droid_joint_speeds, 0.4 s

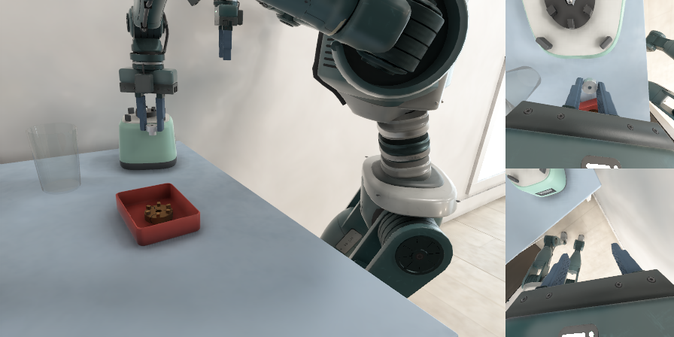R joints 105 47 -83 108 -75 104 -141, 417 -195 266, 0 0 -100, 40 -92 0, 77. L joints 112 17 -122 85 -65 69 157, 504 80 126, 0 0 -100, -98 -18 0, 26. Torso joints 420. Base. Camera 142 780 330, 17 -91 -37, -98 -20 4

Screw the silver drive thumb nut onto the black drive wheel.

[0.00, 0.00, 0.00, 0.00, 0.00, 0.00, 0.00, 0.30, 0.01, -0.49, 0.19, -0.85, 0.28, 0.44, 0.00, 1.00, 0.000, 0.000, 0.000, 0.000]
